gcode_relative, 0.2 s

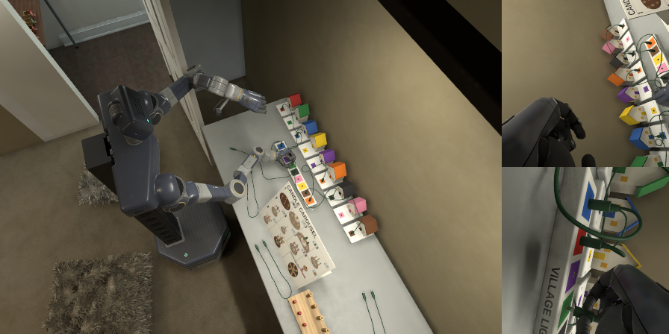R 696 -76 49, 48 -69 -54, 82 57 -1, 1, tips 18 34 106, 19 57 108, 6 44 66, -10 42 58, -22 40 53. L 559 76 453, 56 32 -76, -50 87 0, 11, tips 17 -28 106, 18 -65 108, 6 -43 75, -10 -41 66, -22 -39 60. Base. Camera 237 -743 1607, 14 43 -89, 93 -36 -3

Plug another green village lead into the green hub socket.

T1 G91 G1 X-0.4 Y-0.1 Z-3.3 A0.0 B0.0 C0.0 S0.0
T2 G91 G1 X0.0 Y0.0 Z0.0 A0.0 B0.0 C0.0 S11.1
